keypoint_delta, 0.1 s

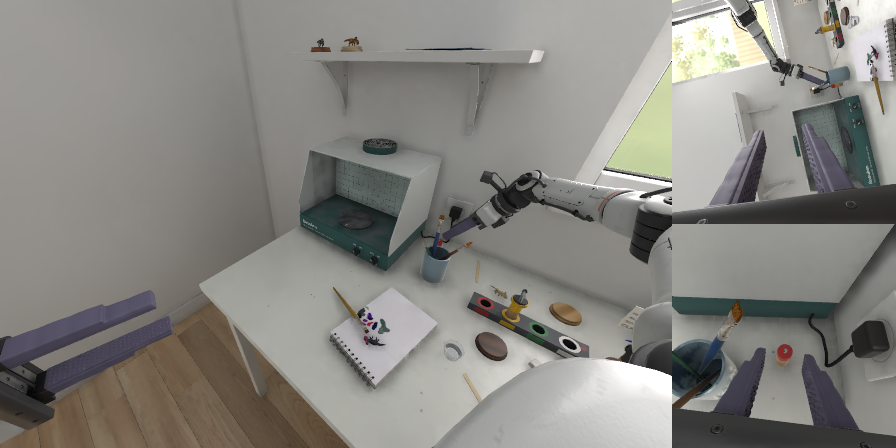R 371 467 646, -39 82 43, 74 0 67, 46. L -228 268 191, 82 0 57, -5 100 7, 45. Base. Head -35 34. Camera 580, 0 56 83, 100 0 0

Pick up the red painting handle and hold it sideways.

R500521500500500500500500500 L500500500500500500500500500 B500500500
